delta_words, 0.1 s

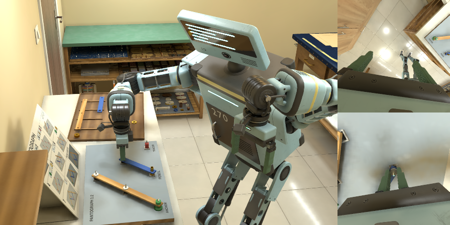R -178 1010 1489, 0 100 0, -14 0 99, 18. L 239 678 994, 0 100 0, -61 0 79, 110. Base. Camera 1067, 1 47 88, 100 -1 0

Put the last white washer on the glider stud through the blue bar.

R right 0 tipaway 0 open 11 L right 0
